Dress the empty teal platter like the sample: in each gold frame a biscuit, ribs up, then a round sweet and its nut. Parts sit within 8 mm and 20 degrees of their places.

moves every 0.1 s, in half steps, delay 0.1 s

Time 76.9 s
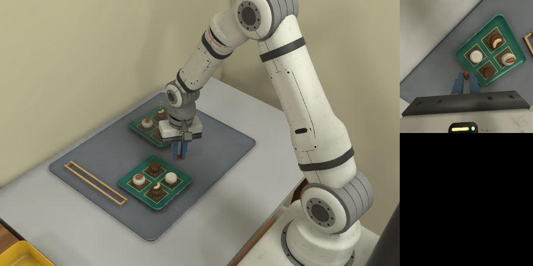C541 R501725486500600501407500463013e538590450

R479508452499482501500
R488514472
R494514489499498499500
R499508496500498500500
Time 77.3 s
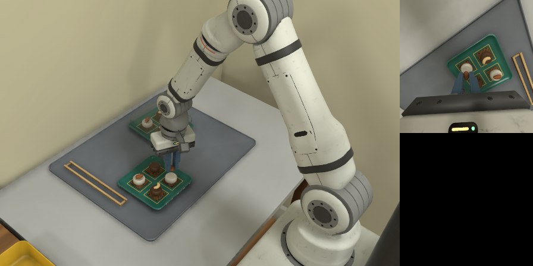C541 R498728479500600500410500456013e535590447

hold
R501500501
hold
hold
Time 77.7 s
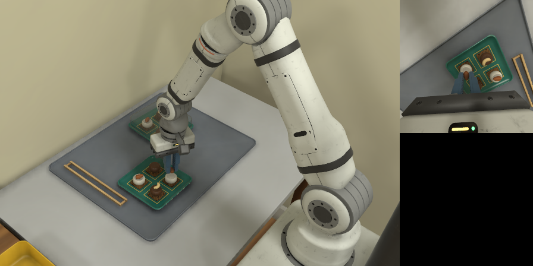C541 R498728479500600500411500455013e535591447

hold
R501510501
R501520501
R501524501
R500520500
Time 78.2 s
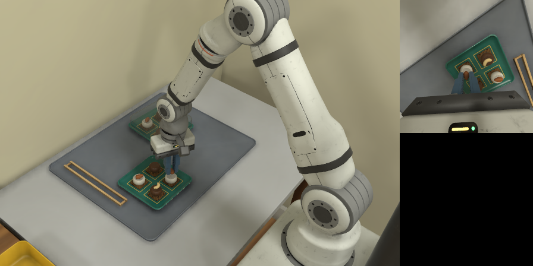C541 R498731479500600500411500455013e534592449

R501514499
R500508500500500500510
hold
hold
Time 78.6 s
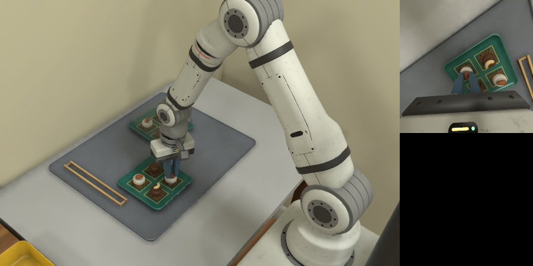C541 R498733479500600500411500455013e533594450

hold
hold
hold
R500486500
R499474504
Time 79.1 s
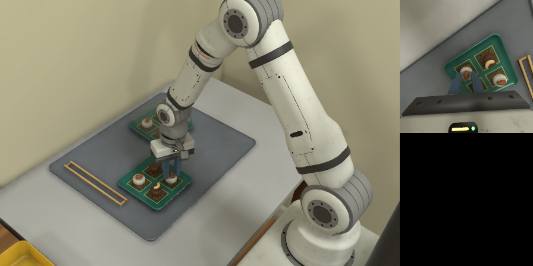C541 R498733479500600500411500455023e533593449

R499462524500494500500
R498458548500486500500
R496460576501476501500
R495466592503468503500
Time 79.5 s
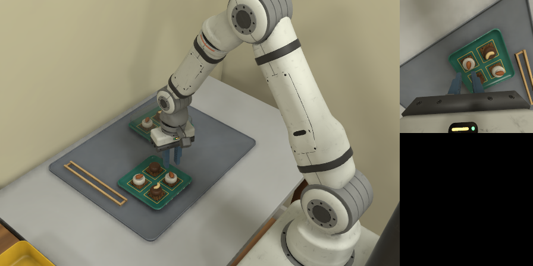C541 R497725488499600500415500447023e537591450

R495474595503462503500
R496480591501462501500
R497486584501462501500
R497486581503462503500
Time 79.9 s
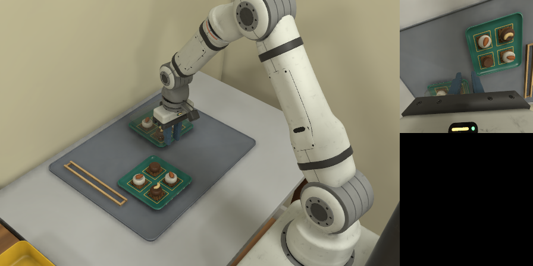C541 R496720506498600501432499427023e540594457

R497488578503462503500
R496488576503462503500
R496490576503462503500
R496490576503462503500
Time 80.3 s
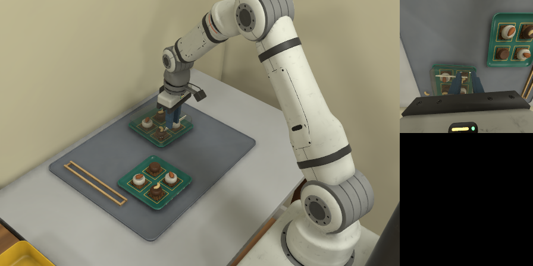C541 R496718522496600502454500411023e541599464

R496490574503462503500
R497490575501462504500
R497490575501462504500
R497492578500462503500
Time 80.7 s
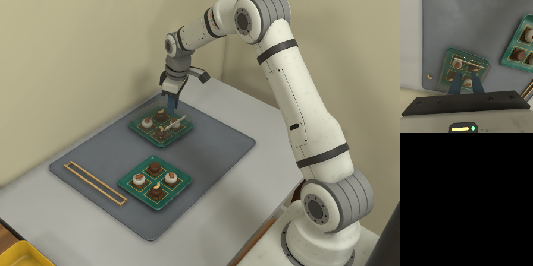C541 R495716537493600501479500402023e541605472

R494492578501462501500
R496494582501462504500
R496498585501462504500
R497504589500462503500
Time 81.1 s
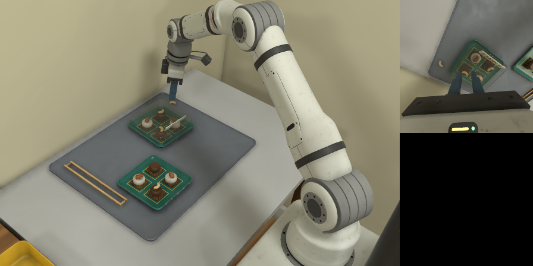C541 R494714553491600499506500400023e541617481

R493524593500464503500
R495542592500468503500
R498562571500478503500
R498568545501488501500
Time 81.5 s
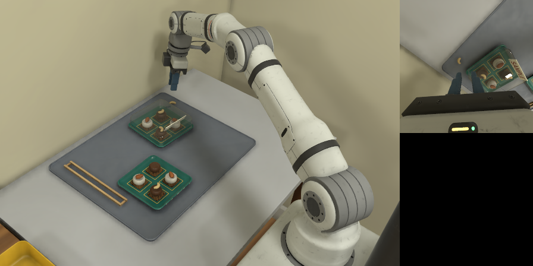C541 R493722571490599496528499404023e540641493

R498556520
R499538507503498500500
R500520503
R500510500
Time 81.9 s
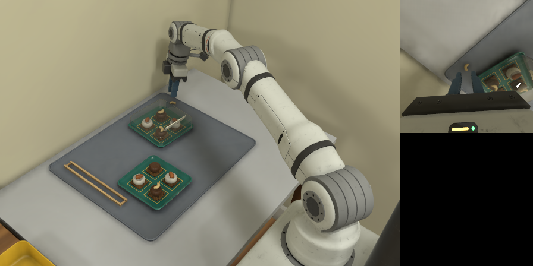C541 R493731573490599497530500405023e540650495

hold
hold
hold
R501516501500504500505
R504532501500506500500
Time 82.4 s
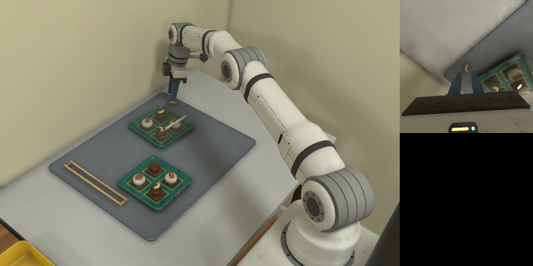C541 R493731574490599497530500405023e540651495

R504542501
R501534501
R500522500
R500512500
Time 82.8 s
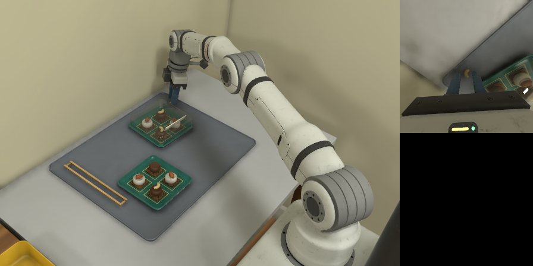C541 R494739574490599497528500404028e539655496

R500504500
hold
hold
R501500499500500500481
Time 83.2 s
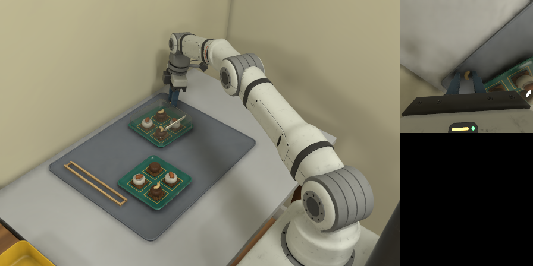C541 R494740574490599497528500404028e539656496

hold
hold
R500498500
hold
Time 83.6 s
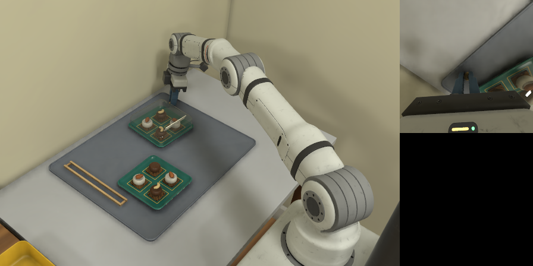C541 R494740574490599497528500404010e539656496

hold
hold
hold
R500486500
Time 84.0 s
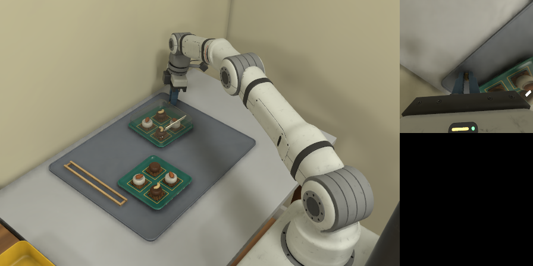C541 R494740574490599497528500404011e539656496

R500470500
R500446500
R500430497
R498412482
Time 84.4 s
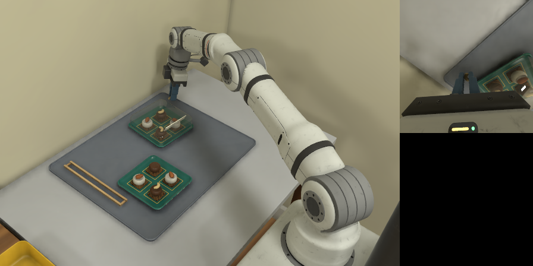C541 R494730574490599498528500404011e540649495

R496408458
R492424425
R491452400
R489478384
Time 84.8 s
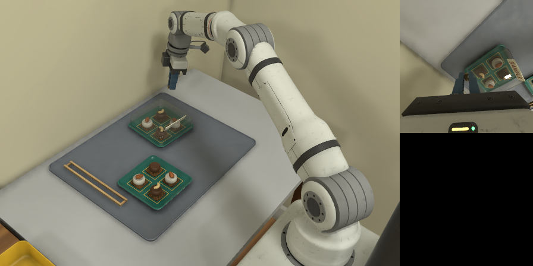C541 R492716561490599498528501404011e540625486

R491490380
R491498380
R491504380
R489508381
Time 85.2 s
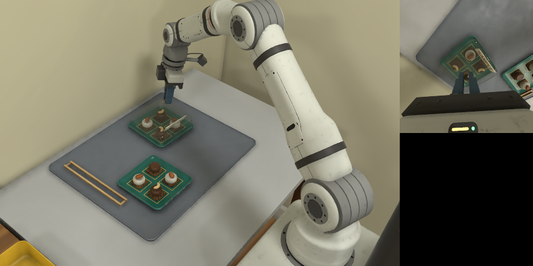C541 R490715537490599498528501404011e540607473

R489510381
R489512381
R489514381
R491518383
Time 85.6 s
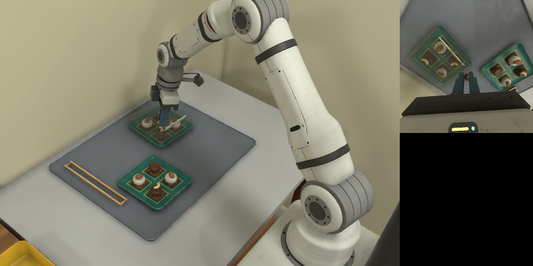C541 R488718512490599498528501404011e538598461

R491522386
R492528398
R491530417
R495532448
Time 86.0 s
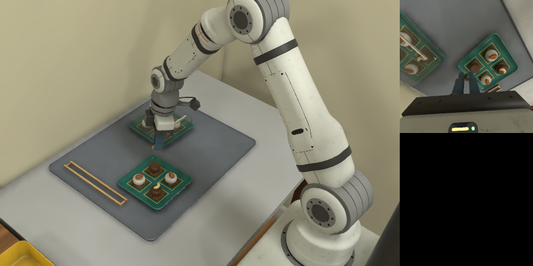C541 R486723492490599498528501404011e535594453

R498528473
R500520492
R500510497
hold
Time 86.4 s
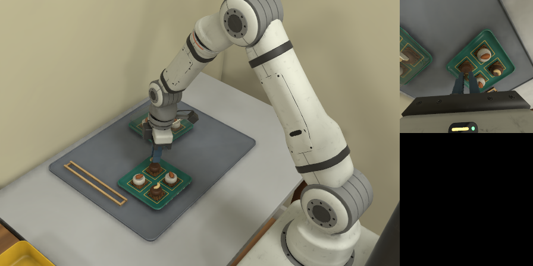C541 R486728488490599497528500404011e533595453

R500500500
hold
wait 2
R501508501
R503518503
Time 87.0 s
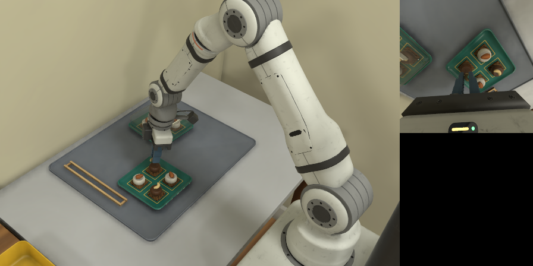C541 R486728488490599497528500404011e533596453

R503524503
R501522501
R500514500
R500508500500500500511
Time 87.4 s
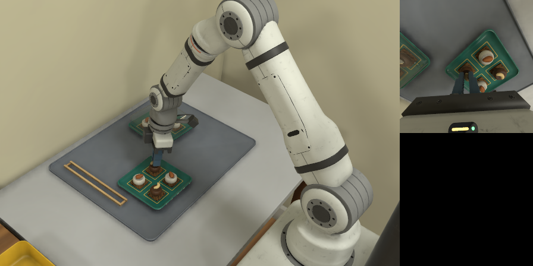C541 R486732489490599497528500404011e531598455

hold
hold
hold
hold
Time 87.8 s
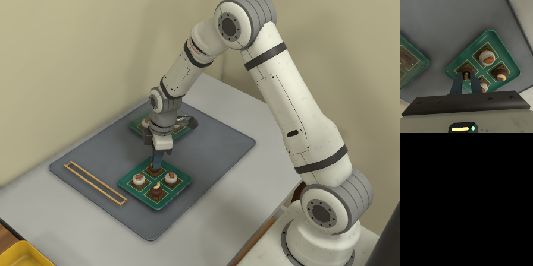C541 R486733489490599497528500404022e531598455

hold
R500484500
R501464499
R504436496
R510418490500500500540
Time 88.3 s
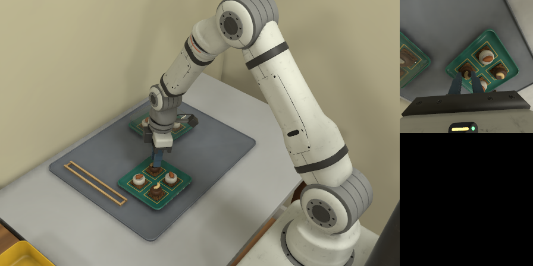C541 R486728489490599497528500404022e534594452

R522404477500500497540
R538404464501500496540
R547412454501500493540
R550426451503500491540
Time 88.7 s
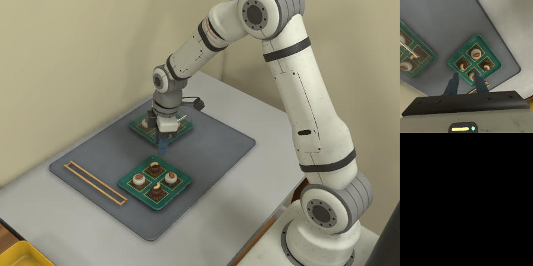C541 R491710484491600498528501404044e545582441

R540448461501500490540
R526468473501500490540
R514484486500500492540
R507492493501500493535
